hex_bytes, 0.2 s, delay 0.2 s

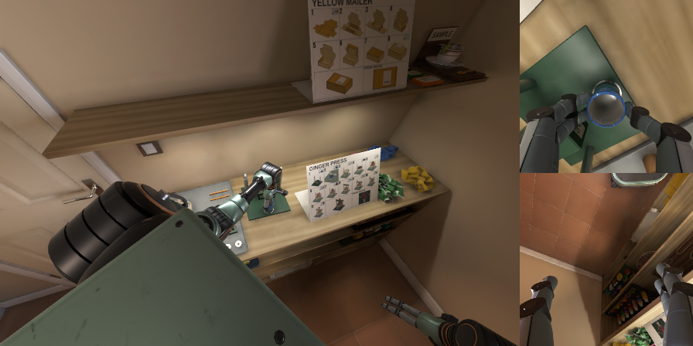R 445 670 17, 17 97 19, -75 0 66, 126, tips 0 -75 146, 12 74 147, -12 74 147. L 46 770 488, 1 100 0, -35 1 -94, 39, tips 0 29 145, 12 -27 147, -12 -26 146. Base. Head 41 48. Camera 1705, 0 74 67, 100 0 0

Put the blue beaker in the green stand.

800800800800800800000800800800800800800800800800800800800800800800CEE800800800800800800800800800800800800800800
